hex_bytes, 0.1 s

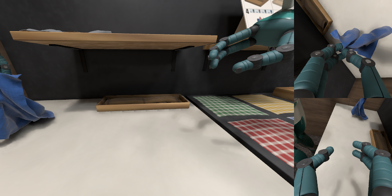R 164 7 213, -84 53 -10, -23 -18 96, 42, tips 0 -30 146, 12 29 146, -12 29 146. L -414 37 283, 27 82 50, -59 55 -59, 0, tips 0 5 146, 12 -7 148, -12 0 147. Base. Head -5 22. Camera 250, 0 38 93, 100 0 0

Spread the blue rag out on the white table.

800800800800800800A978008008008008008008008008008897C779680F812725FFF800800800800800800800800800800800800800800
